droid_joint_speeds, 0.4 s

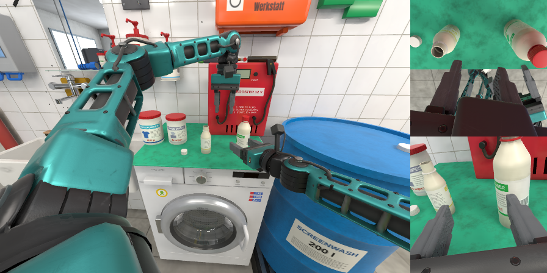R joints 85 -6 -98 74 -4 -11 -87, 487 304 94, 35 93 -15, 94 -35 0, 68. L joints -46 131 56 67 -66 102 -134, 493 404 202, 1 1 -100, 56 -83 0, 43. Torso joints 238. Camera 101 69 339, 59 67 -44, 75 -66 0

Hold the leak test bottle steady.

[-0.07, 0.04, -0.06, 0.28, -0.05, -0.02, -0.03, 0.28, 0.33, -0.53, -0.27, 0.56, -0.16, -0.06, 0.01, 0.55, 0.001]
